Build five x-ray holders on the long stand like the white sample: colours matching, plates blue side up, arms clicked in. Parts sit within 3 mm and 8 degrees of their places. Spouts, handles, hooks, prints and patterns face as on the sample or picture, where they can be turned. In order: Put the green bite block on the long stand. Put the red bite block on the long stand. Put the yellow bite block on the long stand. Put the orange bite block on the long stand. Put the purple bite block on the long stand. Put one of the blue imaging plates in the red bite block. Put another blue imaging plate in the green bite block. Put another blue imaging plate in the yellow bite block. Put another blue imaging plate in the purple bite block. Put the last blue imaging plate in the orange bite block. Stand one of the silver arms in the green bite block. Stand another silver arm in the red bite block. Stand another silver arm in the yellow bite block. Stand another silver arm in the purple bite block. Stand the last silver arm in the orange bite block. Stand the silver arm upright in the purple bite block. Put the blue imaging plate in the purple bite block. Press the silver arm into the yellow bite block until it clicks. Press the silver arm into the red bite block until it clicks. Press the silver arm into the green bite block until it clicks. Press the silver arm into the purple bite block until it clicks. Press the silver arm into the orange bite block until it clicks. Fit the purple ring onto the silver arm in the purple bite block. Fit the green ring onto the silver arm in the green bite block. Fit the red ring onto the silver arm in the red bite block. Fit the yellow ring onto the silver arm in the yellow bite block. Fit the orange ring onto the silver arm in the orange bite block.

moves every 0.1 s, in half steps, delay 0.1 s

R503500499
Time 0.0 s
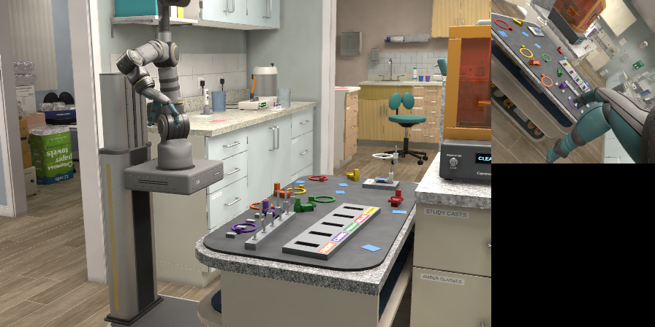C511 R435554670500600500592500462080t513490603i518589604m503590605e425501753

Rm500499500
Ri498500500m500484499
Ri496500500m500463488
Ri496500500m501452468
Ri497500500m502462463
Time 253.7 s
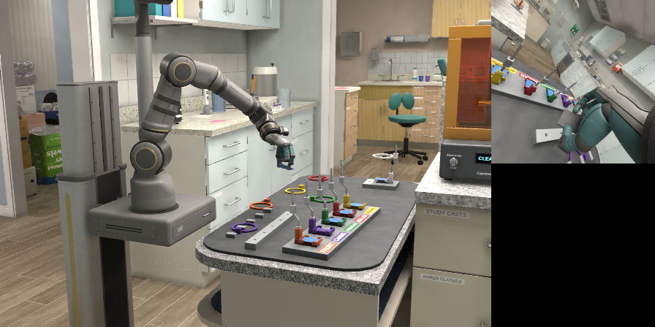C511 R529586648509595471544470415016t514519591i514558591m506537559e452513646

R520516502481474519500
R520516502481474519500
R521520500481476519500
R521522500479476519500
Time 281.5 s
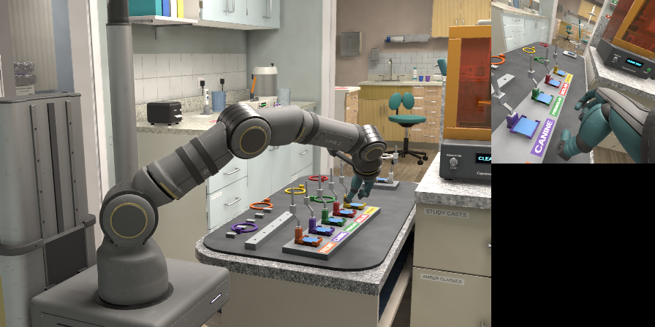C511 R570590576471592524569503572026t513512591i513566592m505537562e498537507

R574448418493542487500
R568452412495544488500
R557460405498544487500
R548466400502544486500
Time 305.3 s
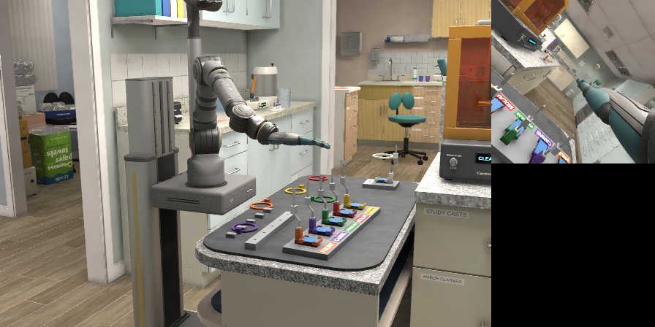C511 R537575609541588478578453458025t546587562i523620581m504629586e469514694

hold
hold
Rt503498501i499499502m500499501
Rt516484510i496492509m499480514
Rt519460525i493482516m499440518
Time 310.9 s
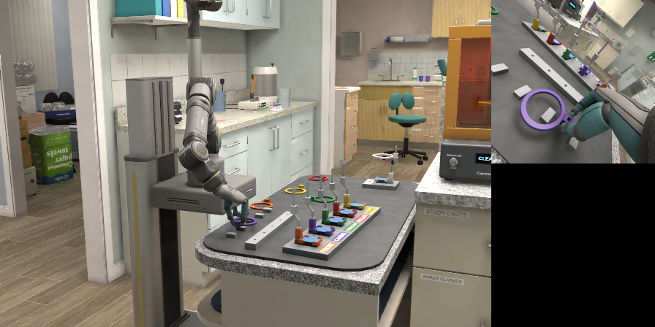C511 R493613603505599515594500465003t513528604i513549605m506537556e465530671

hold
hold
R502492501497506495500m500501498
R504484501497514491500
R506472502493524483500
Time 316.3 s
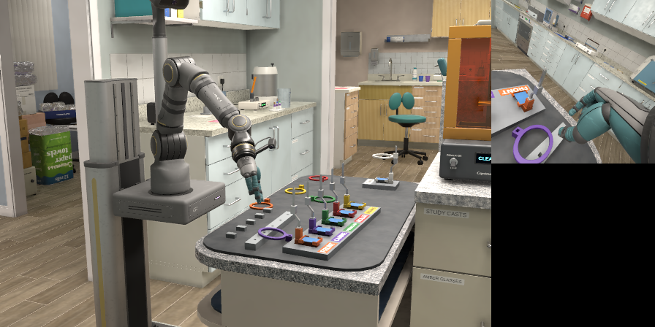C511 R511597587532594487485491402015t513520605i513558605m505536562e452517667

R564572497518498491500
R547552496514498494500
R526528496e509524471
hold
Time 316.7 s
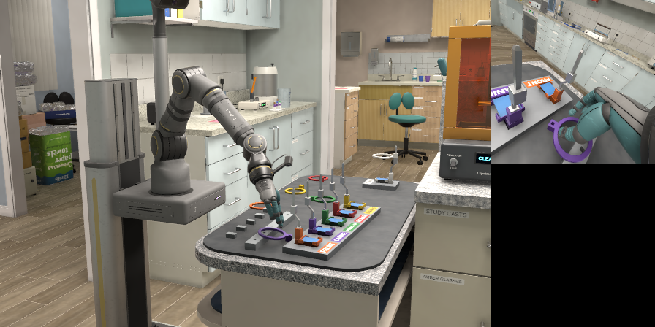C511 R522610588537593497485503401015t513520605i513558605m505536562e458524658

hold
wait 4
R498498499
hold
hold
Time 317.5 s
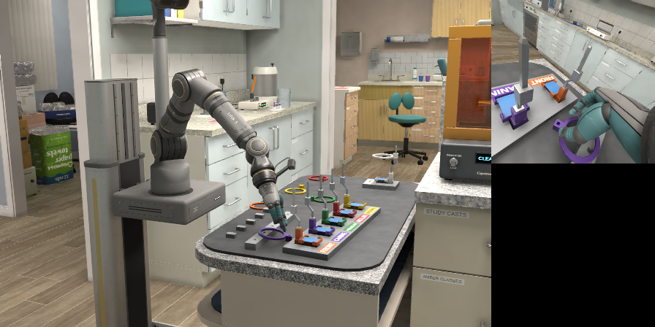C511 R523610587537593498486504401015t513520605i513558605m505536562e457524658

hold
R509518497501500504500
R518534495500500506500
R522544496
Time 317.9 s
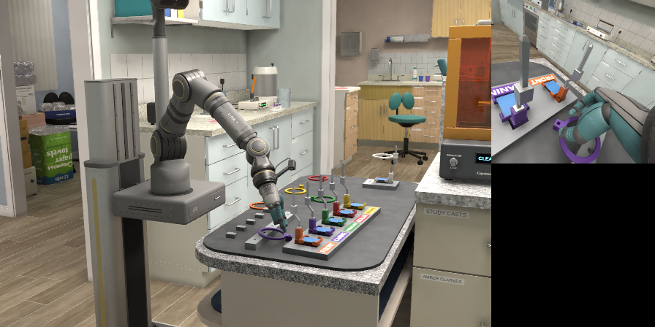C511 R524613587535594498486504401015t513520605i513558605m505536562e459526657

R518538497
R509522499
R504510499
hold
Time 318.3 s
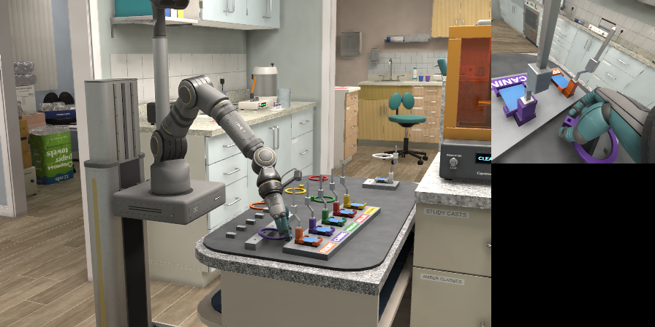C511 R526618587535594498485503401015t513520605i513558605m505536562e462529655

R500500500
hold
Rt500504500i500497500
Rt500507500i500495500
Ri500495500
Rt500506500i500494500
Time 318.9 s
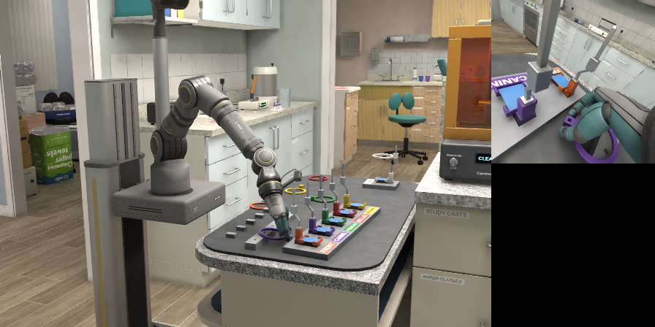C511 R526618587535594498485503401009t513524605i513556606m505536562e462529655

Rt500505500i500494500
Rt500505500i500494500
Rt500503499i500496499
Rt501508497i502492497m500500498
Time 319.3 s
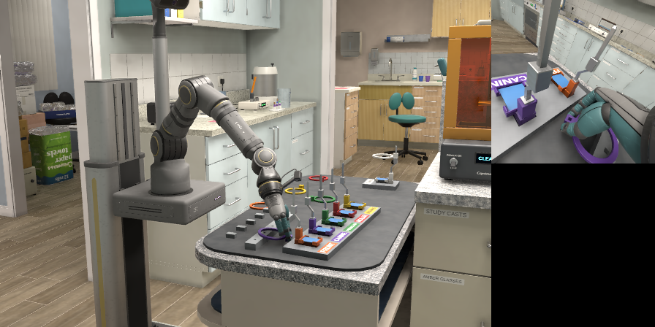C511 R526618587535594498485503401004t513528605i513551606m505536562e462529655

R500498500t501513495i502487495m501500497
R500486500
R497474501t501513495m500500497
R492466504i502488495m500500497
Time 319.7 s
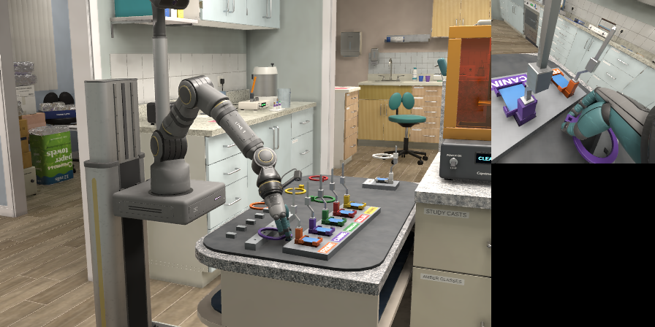C511 R526618587535594498486503401002t513529604i513550605m506537560e462529655

R487466507
R490476505
Rm500500497
hold
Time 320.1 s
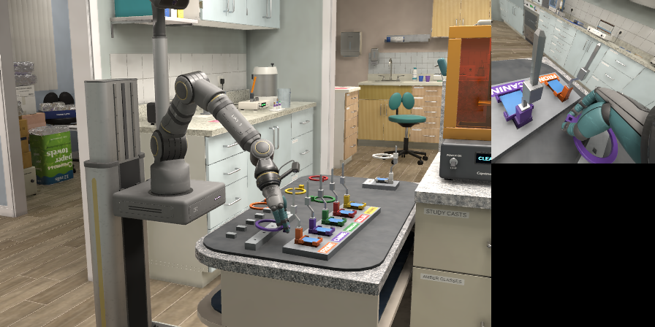C511 R525612588535594498486503401002t513529604i513550605m506537557e459526657

hold
R488492498502498494500m500500498
R477482501504496487500
R467472511507486479500
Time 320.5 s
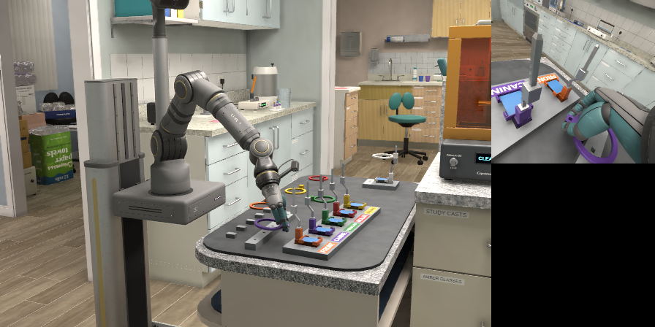C511 R524611588536593499486504401002t513529604i513550605m506537554e457524658

R468468528507476477500m500501499
R479470546505466478500
R490474560503460484500
R501480570501456490500
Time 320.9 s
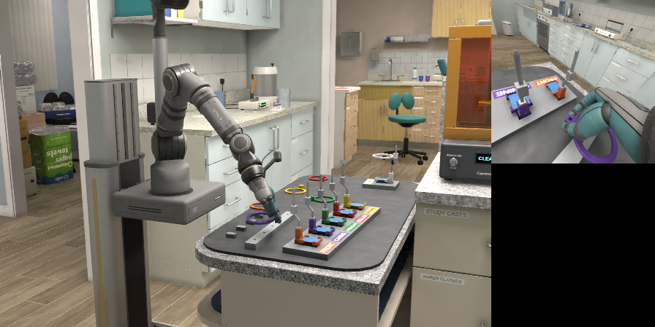C511 R519606594548587509502508400002t513529604i513550605m506538553e446519661

R509482572500454494500
R514484576497454497500
R516486576497454497500
R520488577497454497500
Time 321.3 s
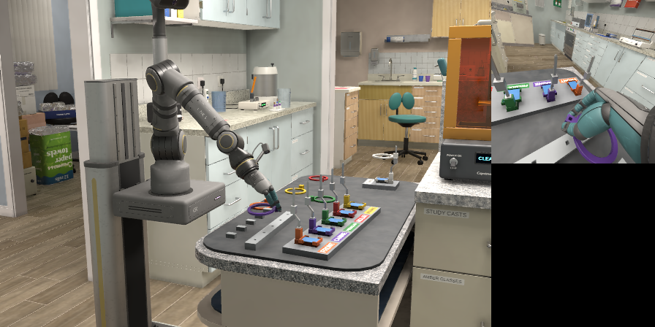C511 R520602607547586521530507405002t513529604i513550605m506538553e434518659

R522490578497452497500e433532460
R523490579497452497500e440538456
R523492579497454497500e449542457
R525494579497454497500
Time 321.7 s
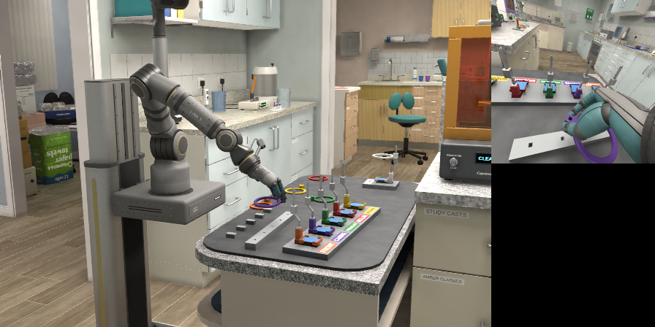C511 R524601622540586532556504418002t513529604i513550605m506538553e424524653

R529496582497454497500
R530498585497454497500
R531502587497454497500
R533506588497454497500
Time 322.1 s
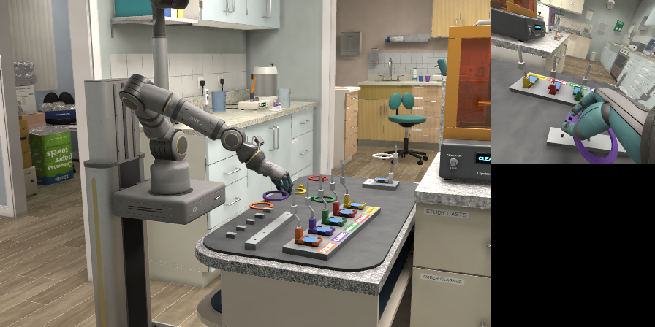C511 R528600637531586540578501437002t513529604i513550605m506538553e421532646

R537512589497454497500
R544520594499454497500e541550456
R547530597499456497500e557548459
R553546590503466499500e575542467
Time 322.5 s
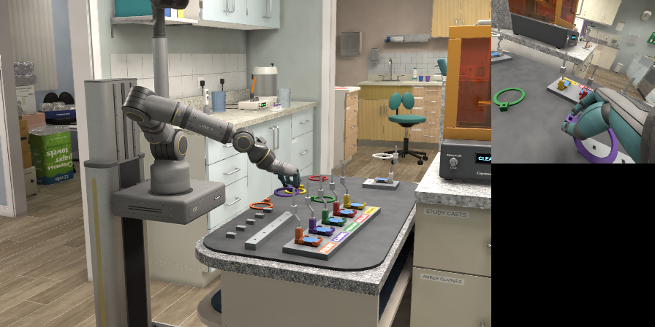C511 R535603654521587546592498462002t513529604i513550605m506538553e427540638

R554558580506476502500e584534478
R548558559508488502500e577524489
R537548537506496502500
R518528516
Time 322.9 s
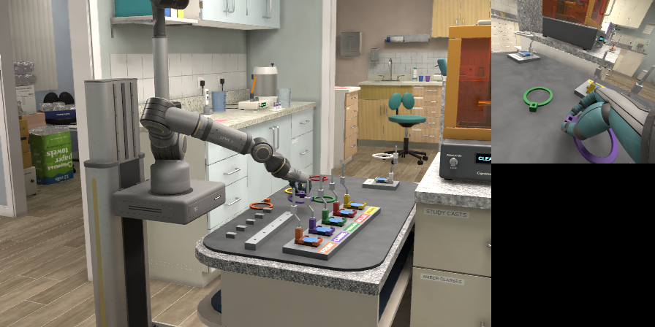C511 R544612668513585551597500475002t513529604i513550605m506538553e441545635

R506512506
hold
hold
R501506498502500501500
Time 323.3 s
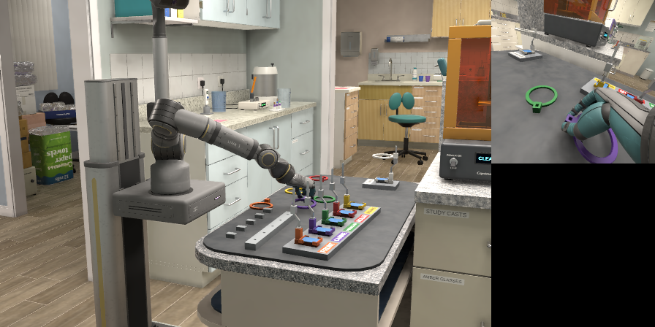C511 R545615670513585551597500475002t513529604i513550605m506538553e443545636

R501514498504500499500
R501518498
R501516498
hold
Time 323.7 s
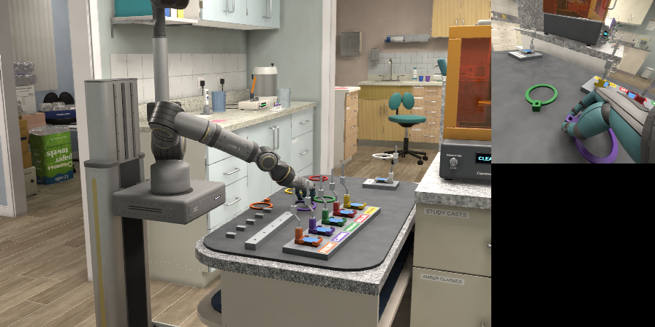C511 R545617669513584553597500475002t513529604i513550605m506538553e443547635

R500504500
hold
R500500500
hold
Rt502509497i502491497
Rt500503499i500497499
Rt500499500i500501500
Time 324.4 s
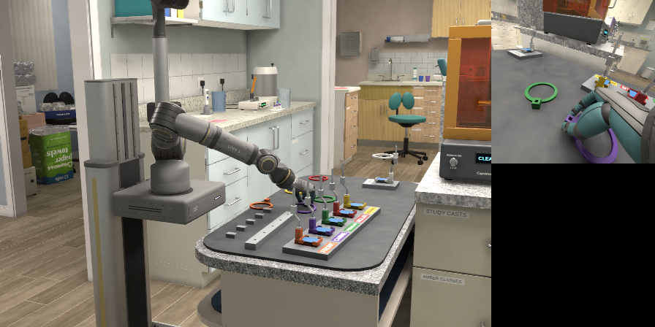C511 R545618669513584553597500475003t513529604i513550605m506538553e443547635

Rt500499500
Rt500498500i500502500
Rt500498500i500502500
Rt500494500i500506500m500500501
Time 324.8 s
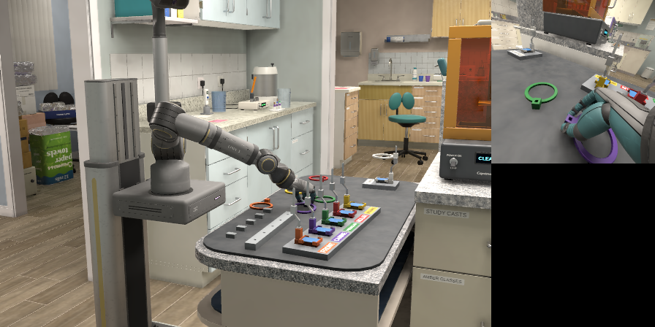C511 R545618669513584553597500475006t513526604i513553605m506538553e443547635

Rm500500503
Rt500495500m500500505
Rm500500505
Rm500500505
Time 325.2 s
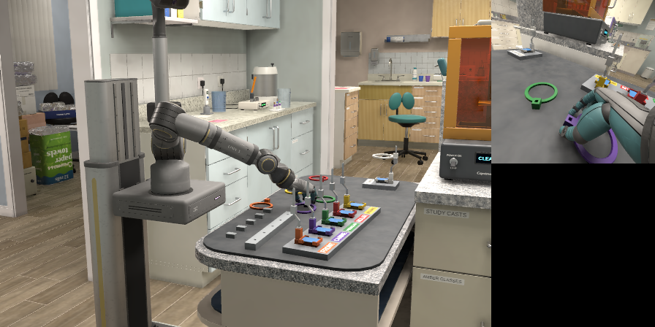C511 R545618669513584553597500475014t512521604i513558605m506538557e443547635

R500496500493500502500m500499504
R501494503484500505500m500499503
R503490505472500508500m500499503
R502490507463500511500
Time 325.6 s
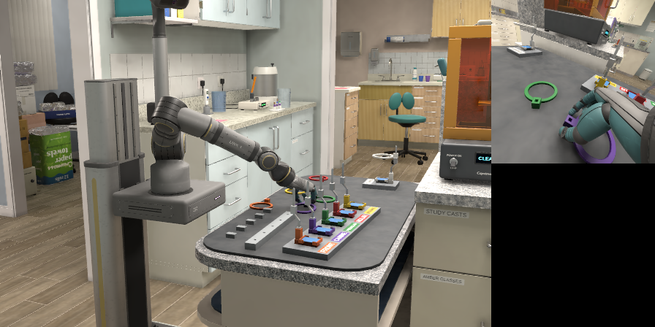C511 R545618669512587548597501475014t512520604i513558605m506537561e445544637

R502486507457498511500
R502486507454498513500
R502486507455500511500e541430609
R502488507455500511500
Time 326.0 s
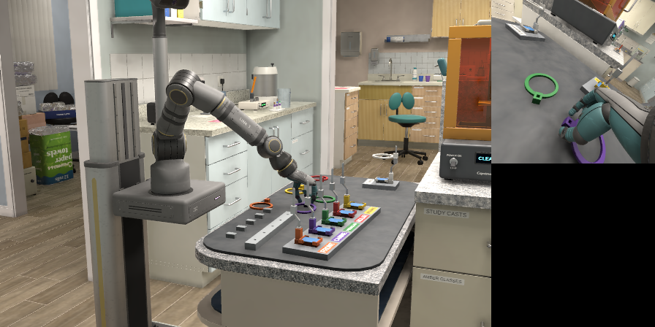C511 R545616670504598520597501476014t512520604i513558605m506536563e455523658

R502488507455500511500
R503490505455500511500
R503492505455500511500
R503496505453500510500
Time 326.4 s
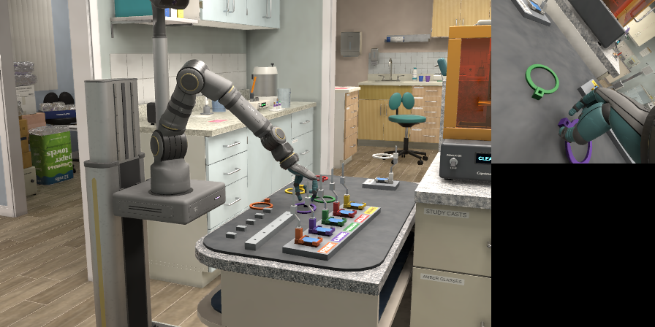C511 R546614670497600492597501475014t512520604i513558605m506536563e460518671

R505498506452500512500
R505500506454500513500
R502502507455498511500
R500504506455498511500
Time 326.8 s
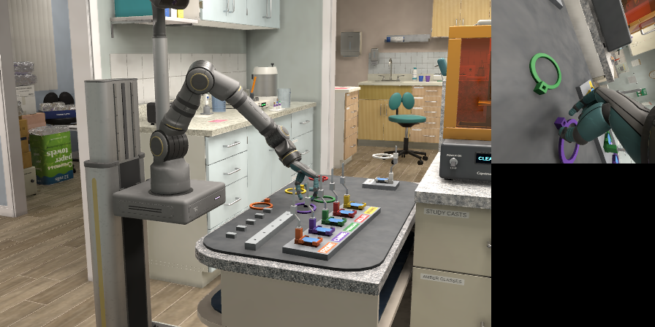C511 R546614670490593463597500476014t512520604i513558605m506536563e466520676

R502504507455500511500
R503504505459500510500
R501504504466500508500
R499502502475500507500
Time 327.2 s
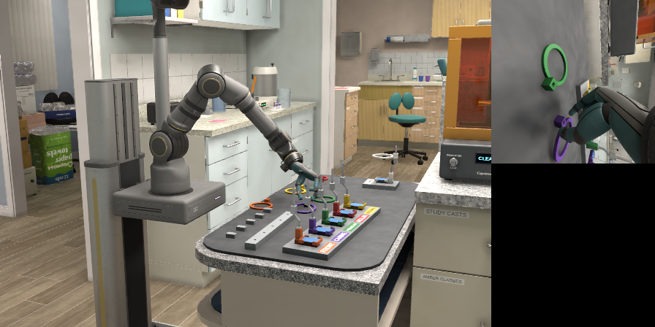C511 R546614671485579441597500476014t512520604i513558605m506536563e473523679

R499500502486500504500
R500500500
hold
hold
hold
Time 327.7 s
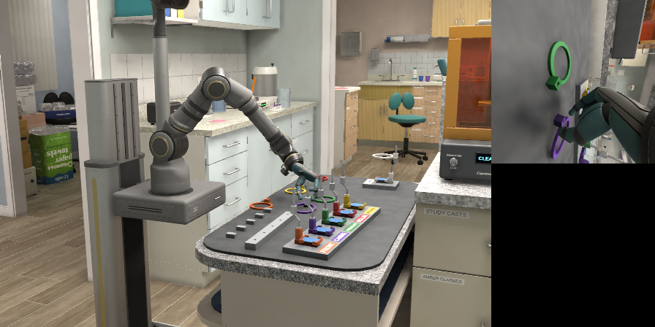C511 R546614671484575436597500476014t512520604i513558605m506536563e475525680

R498516493496500501500
R497530491
R499530491496500501500
hold
hold
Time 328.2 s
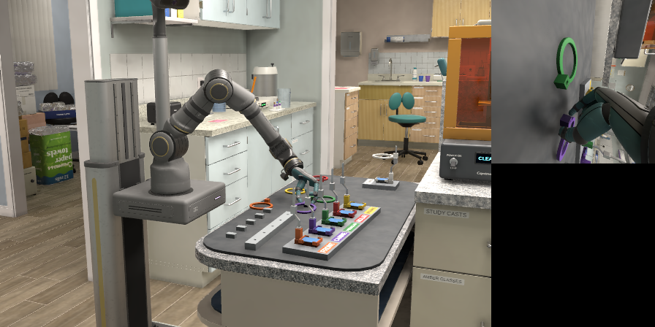C511 R546619670483573434597500476014t512520604i513558605m506536563e478527680

hold
Rt500502500i499498500
Rt500504500i499496500
Ri500496500
Rt500504500i500495500
Rt500503500i500495500
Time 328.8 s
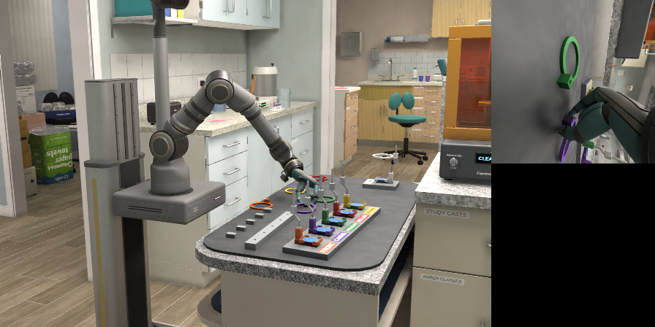C511 R546619670484573434597500476010t512523604i512555605m506536563e478527680

Rt500503500i500495500
Rt500503500i501495500
Rt500503500i501496500
Rt500501500i500497499
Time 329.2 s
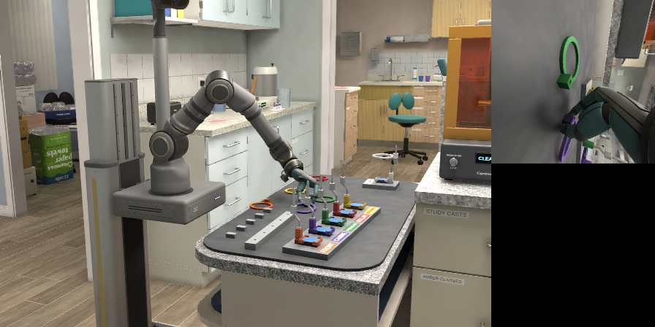C511 R546619670484573434597500476005t513526604i513550606m506536563e478527680

Rt501507498i501492497m500500498
Rt501512496i502488495m500500497
Rt501513495i502488495
R498496499t501514496i502487496m500500497
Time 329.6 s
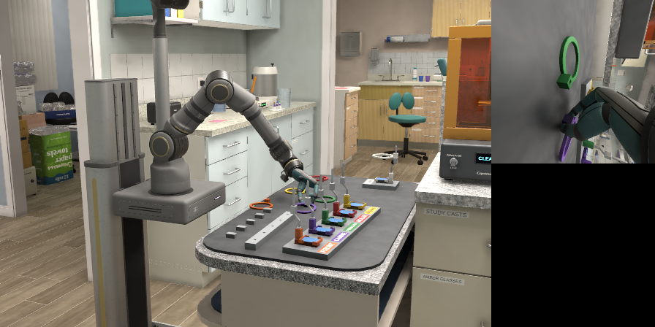C511 R546619670484573434597500476003t513527604i513549605m506536561e478527680

R498486499m500500497e492496493
R499472497504500499500
R499466496514502496500t502512496m500500497
R499464496523502495500
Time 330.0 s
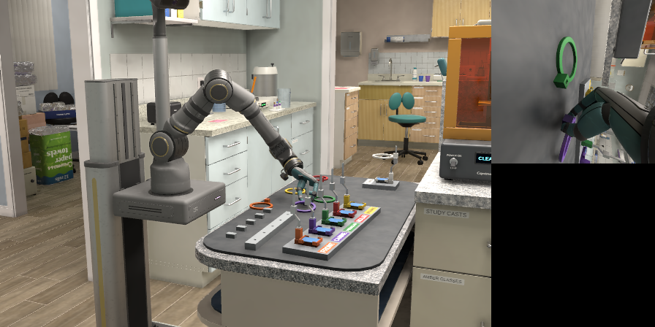C511 R546616670484574435597500476002t512527604i513549606m506536558e475525679

R499464496532500491500
R498462493539500489500i502487495m500500498
R498462493543500489500
R496462492543500490500
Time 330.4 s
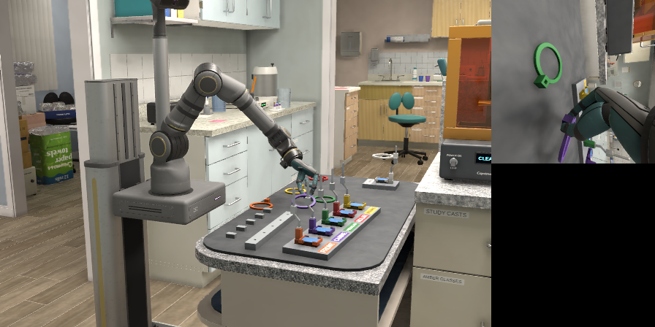C511 R546610670488587452597500475003t513527604i513548606m506537555e465519677

R498464493543500490500t501513496m500501498
R498466493543500489500
R498470493545500489500
R498472493543500489500
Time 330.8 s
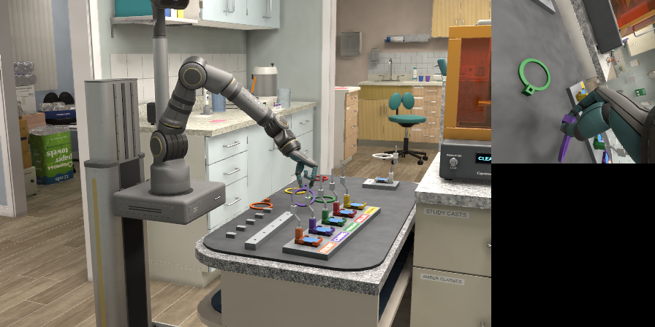C511 R545604670493596474597500475003t513527604i513548606m506537553e458515677

R498476493543500489500
R498478493543502489500e466508447
R499482491543502489500
R499484491543500489500
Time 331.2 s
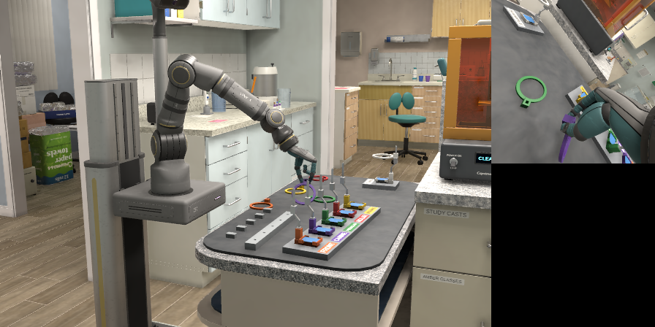C511 R545600670500600501597500475003t513527604i513548606m506538553e451514673

R499488491543500489500
R498490493545500489500
R498492493545500489500
R498494493544500487500
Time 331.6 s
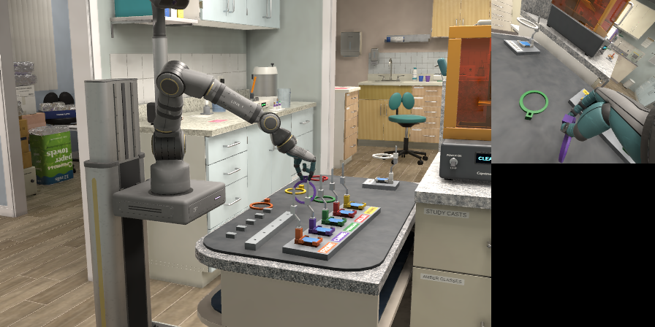C511 R545597669508595531597500475003t513527604i513548606m506538553e443524653

R498498493543500489500
R498502493543500489500
R500504494543500489500
R498506493543500489500
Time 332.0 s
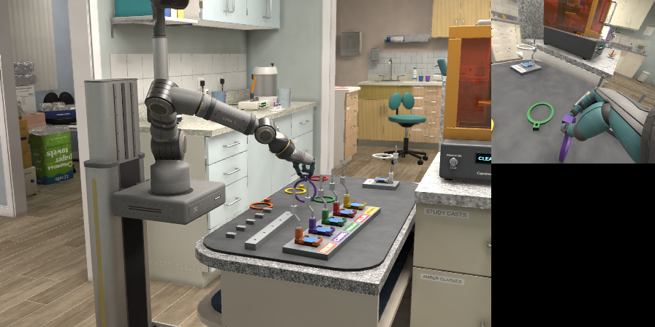C511 R545597669514584552597500475003t513527604i513548606m506538553e439534642

R499508496543500489500
R499508496541500490500
R499508497532500491500
R499506497523500495500
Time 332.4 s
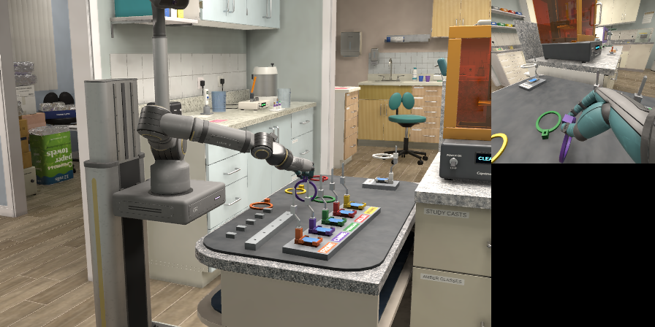C511 R545597669519564575597500475003t513527604i513548606m506538553e433555631

hold
R500500500504500499500
hold
hold
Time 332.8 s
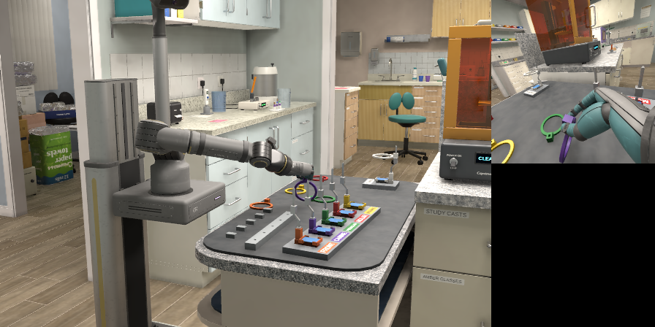C511 R545598669521558579597500475003t513527604i513548606m506538553e433558630

R499512496t502511497i502489496
R499522491497500501500t502510497i502490496
R496522480493500502500i502491496
R494514471489500503500t501509497i501492497
